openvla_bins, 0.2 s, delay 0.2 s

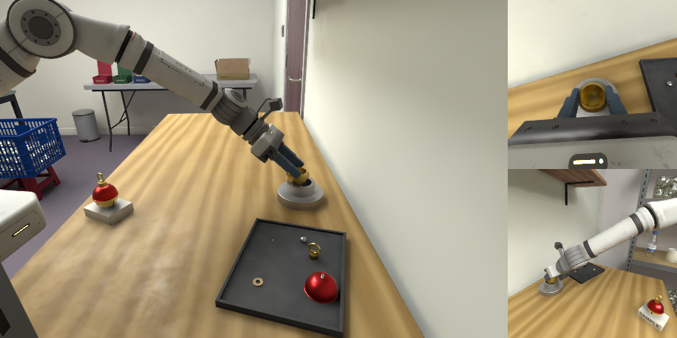R 107 -3 733, 75 65 11, -24 43 -87, 44. Camera 1272, -1 -90 -43

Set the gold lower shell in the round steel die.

133 135 128 128 128 128 93
